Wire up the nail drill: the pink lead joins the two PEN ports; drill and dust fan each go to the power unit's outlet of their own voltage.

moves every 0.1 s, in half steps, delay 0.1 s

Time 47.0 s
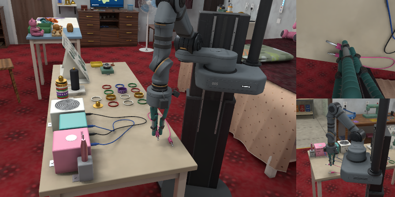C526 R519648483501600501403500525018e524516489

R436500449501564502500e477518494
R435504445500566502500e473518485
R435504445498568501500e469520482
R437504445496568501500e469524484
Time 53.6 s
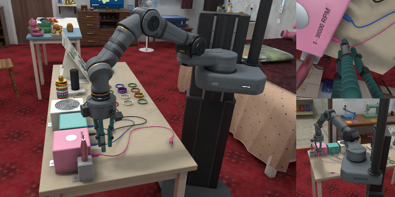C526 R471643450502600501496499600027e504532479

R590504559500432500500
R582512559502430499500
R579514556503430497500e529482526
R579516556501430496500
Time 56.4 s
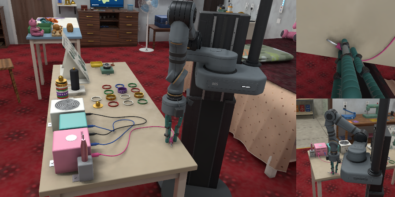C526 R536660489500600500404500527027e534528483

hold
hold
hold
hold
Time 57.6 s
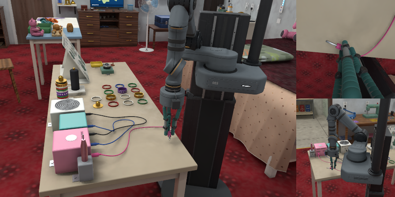C526 R532649485501600500408501539018e533517489

R453494447500534500500
R451498449498536500500
R457502457498530501500
R469504466500522502500
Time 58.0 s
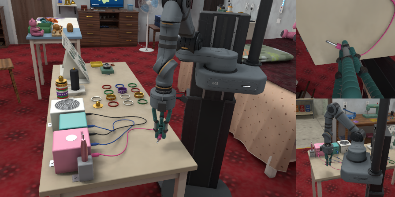C526 R522647474501600501421501561018e528517487

R479502476500518502500
R480500481500516502500
R480500481500514500500
R484502482500512500500e477490443
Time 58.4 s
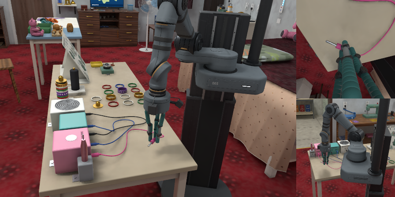C526 R516648468501600500431500573018e525518484

R491502487500510502500
Re487482429
Re488488441
Re495494462
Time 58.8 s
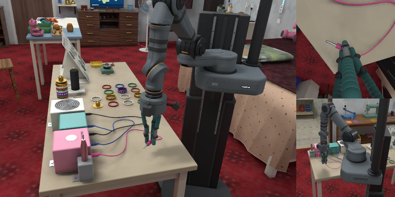C526 R513648465501600500437500577018e521517475

hold
hold
hold
hold
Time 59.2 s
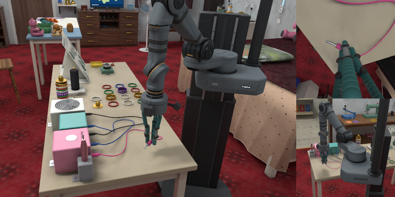C526 R514648466500600500437500577018e520516471

hold
hold
R500500500
hold
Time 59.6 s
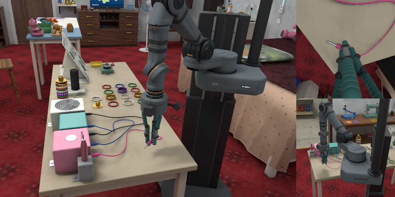C526 R514648465500600500437500577018e520516471

hold
R482502479500512500500
R462504456500524500500e496512483
R442504434500540500500e494520476
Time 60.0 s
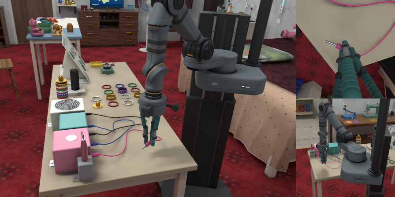C526 R511648463500600500441500581018e520516471

R430504423500554500500e490528475
R425506420496560499500
R425506422490560500500
R419510427486554499500
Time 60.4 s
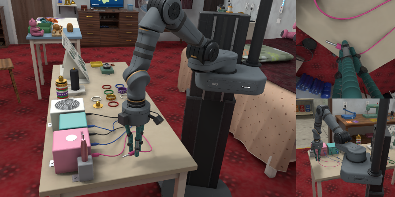C526 R498649449502600500472500596018e517523465

R420514439484542496500
R430514458486526497500
R448512477
R473506491
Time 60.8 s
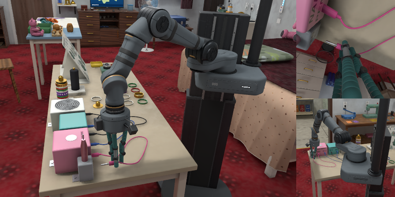C526 R481652435504600491504509599018e510533465

R492502498
hold
R500500500
hold
R497500497500502500500
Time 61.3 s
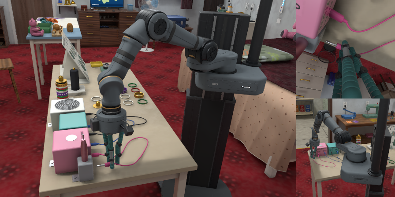C526 R479653435503599490504510599018e508535465

R491498496
R488500497500502498500
R488500497
R488500497
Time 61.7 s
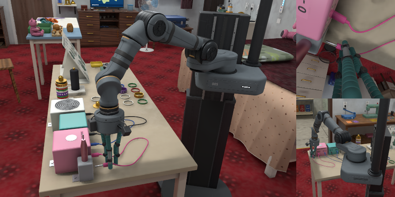C526 R477653434504599490506510599018e507536465

R490500498
R488500497
R489500495
R489500495
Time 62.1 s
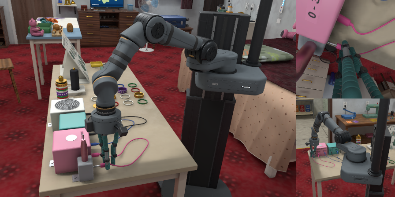C526 R474652433504599490506510599018e506538465

R488500497
R488500497
R487500495500500502500
R485500494
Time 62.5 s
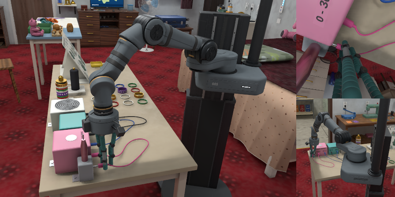C526 R473653433504599490506509599018e505540465

R483500494
R484500496
R483498494
R479498493
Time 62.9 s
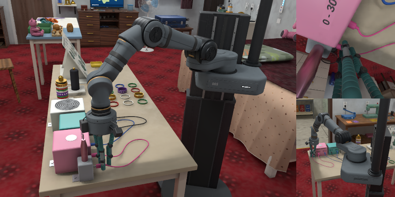C526 R471653432504599491506509599018e505542465

R477498492497500505500
R473498491
R471498491
R475498494
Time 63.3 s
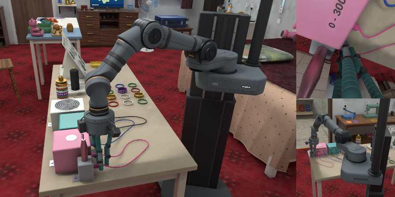C526 R469653432504599490506510599018e504543465

R477498494
R473498493
R469498490
R466498489499498506500
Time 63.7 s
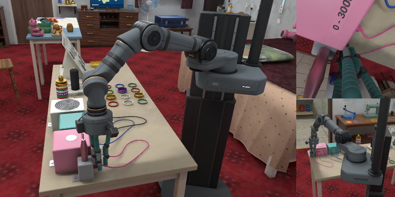C526 R468652432505599491506509599018e503545466

R459496490499498506500
R455496489
R451496488496500507500
R494504499500500500500
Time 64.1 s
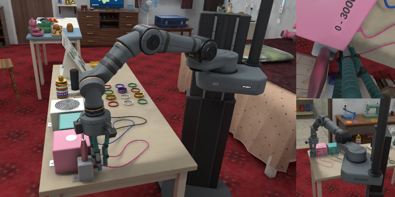C526 R468652432508599493507507600017e502548465

hold
hold
R494504499
hold
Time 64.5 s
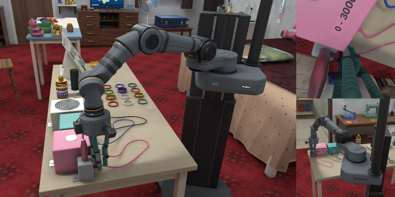C526 R468653432508599493507507600017e502547465

hold
R500504500
R504504501
hold
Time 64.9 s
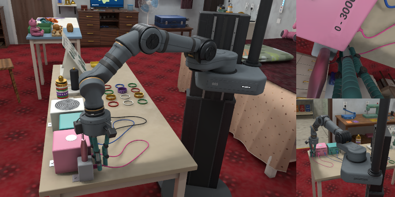C526 R468653432507599492507507600017e502547465

hold
R500500500500500500500
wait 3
R500500500500500500512
hold
hold
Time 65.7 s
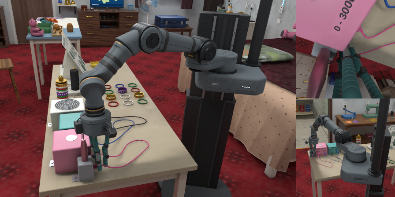C526 R468653432507599492507507599019e503546465

hold
R500498500
R505482503
R511460507500498498540
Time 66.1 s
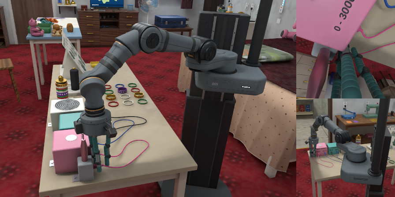C526 R468652432507599492507507599030e503546465

R518442513500498498540
R520432517502500500540
R526432521502500500540
R531434524500500498540
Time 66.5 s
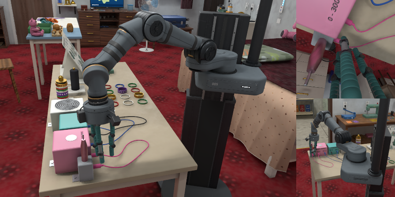C526 R471641434507599492506507600046e506535468

R533436527500500498540
R535438527502500499540
R531448524502500499540
R524462518501500496540
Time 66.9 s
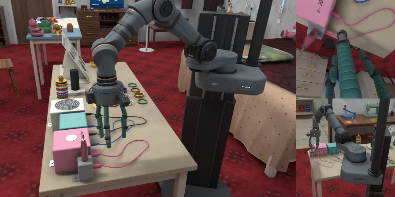C526 R477629439507599492506508600077e513520473

R514480512501500496537
R503494505
hold
hold
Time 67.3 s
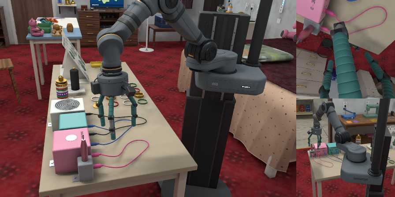C526 R481622442508599492506507600117e516516475

hold
hold
hold
R498498500
hold
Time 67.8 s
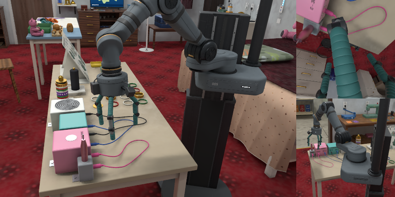C526 R481622442508599493507507600128e516516475

hold
hold
hold
hold
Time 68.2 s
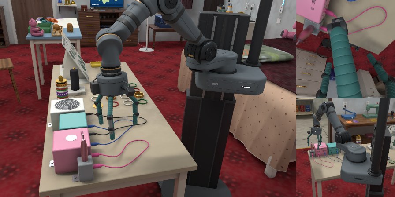C526 R481621442508599493507507600128e516516475

hold
hold
hold
hold
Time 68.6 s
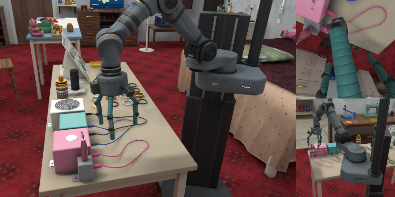C526 R481621442508599493507507600128e516516475

done
